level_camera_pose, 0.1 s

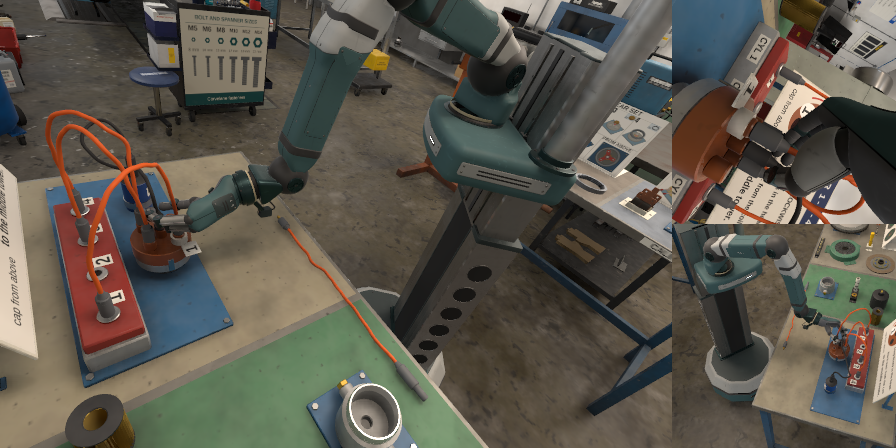R -226 437 484, -94 29 17, -18 0 -98, 14, tips 15 32 125, 21 61 125, 4 61 125. Base. Camera 1403, 13 63 76, 98 -21 0
R443609371406529517482500402014t500500500i500500500m500500500 B500500500

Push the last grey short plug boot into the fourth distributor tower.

R444609371406529517482500402024t500497500i501507500m500506500
